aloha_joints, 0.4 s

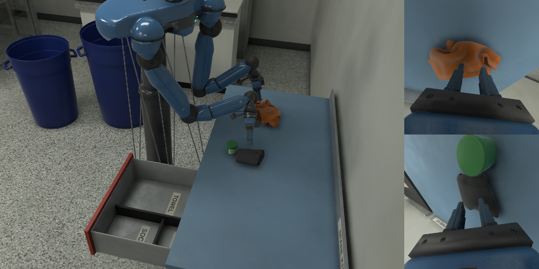R joints -53 22 82 -39 -111 13, 455 66 273, 37 -48 -79, -34 72 -60, 33. L joints 43 -13 139 0 -111 -3, 293 412 309, 19 17 -97, -63 78 1, 37. Torso joints 734. Base. Camera 1107 -1212 1458, -46 63 -63, 79 61 2
[0.743, -0.235, 2.425, 0.003, -1.929, -0.060, 0.39, -0.924, 0.382, 1.435, -0.674, -1.931, 0.230, 0.35, 0.734, 0.000, 0.000, 0.000]

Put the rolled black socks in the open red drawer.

[0.745, -0.235, 2.425, 0.004, -1.929, -0.061, 0.39, -0.815, 0.295, 1.735, -0.451, -1.936, 0.152, 0.50, 0.734, 0.000, 0.000, -0.001]
